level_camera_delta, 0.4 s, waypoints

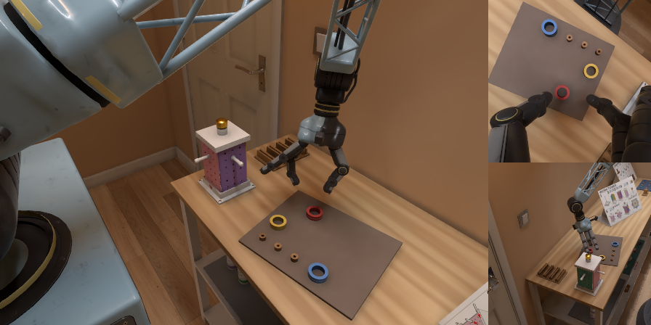R 163 529 666, -15 95 -27, -93 -4 37, 61, tips 0 -43 176, 30 123 158, 0 41 178, -30 122 160. Base. Camera 1474, -2 57 82, 100 3 0

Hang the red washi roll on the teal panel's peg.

R521547495476524511501t500499500i500501499m500500500r500504496 B500500500
